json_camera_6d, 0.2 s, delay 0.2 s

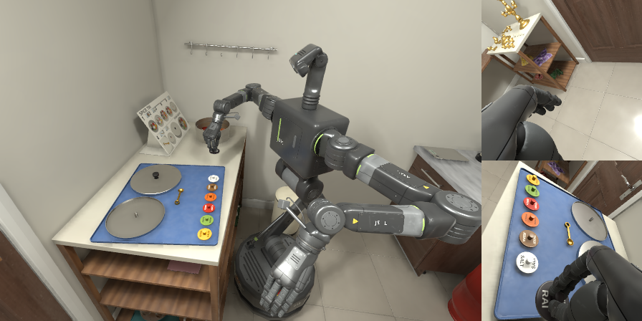R -141 -63 1204, -5 84 54, -45 47 -76, 4, tips 15 33 124, 24 51 125, 7 53 125, -10 43 56, -22 42 51. L 101 320 578, -5 83 55, 72 -35 60, 96, tips 15 12 123, 21 -106 124, 4 -106 125, -13 -107 122, -28 -104 102. Base. Camera 747, 5 -84 -55
{"right": {"position": [-0.141, -0.063, 1.204], "rotation": [0.894, 0.281, -0.350, -0.446, 0.468, -0.763], "gripper": 0.004, "thumb": [0.015, 0.033, 0.124], "index": [0.024, 0.051, 0.125], "middle": [0.007, 0.053, 0.125], "ring": [-0.010, 0.043, 0.056], "little": [-0.022, 0.042, 0.051]}, "left": {"position": [0.101, 0.320, 0.578], "rotation": [-0.695, -0.424, 0.581, 0.718, -0.354, 0.600], "gripper": 0.096, "thumb": [0.015, 0.012, 0.123], "index": [0.021, -0.106, 0.124], "middle": [0.004, -0.106, 0.125], "ring": [-0.013, -0.107, 0.122], "little": [-0.028, -0.104, 0.102]}, "base": [0.000, 0.000, 0.000]}

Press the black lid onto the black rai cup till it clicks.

{"right": {"position": [-0.157, -0.141, 1.265], "rotation": [0.734, 0.396, -0.551, -0.677, 0.377, -0.632], "gripper": 0.000, "thumb": [0.016, 0.049, 0.119], "index": [0.021, 0.043, 0.122], "middle": [0.006, 0.044, 0.121], "ring": [-0.011, 0.043, 0.056], "little": [-0.021, 0.042, 0.051]}, "left": {"position": [0.101, 0.320, 0.579], "rotation": [-0.695, -0.424, 0.581, 0.718, -0.354, 0.600], "gripper": 0.096, "thumb": [0.015, 0.012, 0.123], "index": [0.021, -0.106, 0.124], "middle": [0.004, -0.106, 0.125], "ring": [-0.013, -0.107, 0.122], "little": [-0.028, -0.104, 0.102]}, "base": [0.000, 0.000, 0.000]}
